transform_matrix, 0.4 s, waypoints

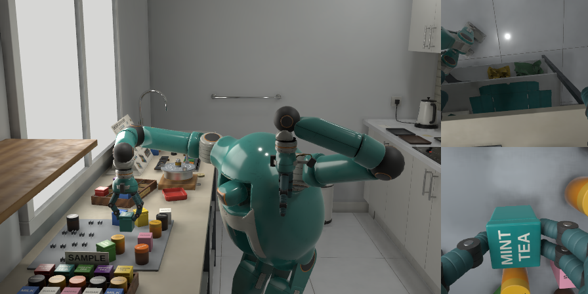R 458 -226 96, -1 1 -100, -74 67 1, 40, tips 0 -29 145, 12 28 146, -12 28 147. L 267 359 272, -1 0 -100, 76 65 0, 126, tips 0 75 145, 12 -74 147, -12 -74 147. Base. Camera 1205 1229 722, -61 -76 -23, -78 63 0
right matrix: -0.671 -0.741 -0.005 0.458 -0.741 0.671 0.006 -0.226 -0.001 0.008 -1.000 0.096; gripper: 0.040; thumb: 0.000 -0.029 0.145; index: 0.012 0.028 0.146; middle: -0.012 0.028 0.147
left matrix: -0.652 0.758 -0.006 0.267 0.758 0.652 0.001 0.359 0.004 -0.003 -1.000 0.272; gripper: 0.126; thumb: 0.000 0.075 0.145; index: 0.012 -0.074 0.147; middle: -0.012 -0.074 0.147
base: 0.000 0.000 0.000

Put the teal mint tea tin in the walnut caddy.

right matrix: -0.678 -0.735 -0.011 0.448 -0.735 0.678 0.004 -0.254 0.004 0.011 -1.000 0.145; gripper: 0.025; thumb: 0.000 -0.015 0.141; index: 0.012 0.018 0.144; middle: -0.012 0.018 0.144
left matrix: -0.652 0.758 -0.005 0.267 0.758 0.652 0.001 0.360 0.004 -0.003 -1.000 0.273
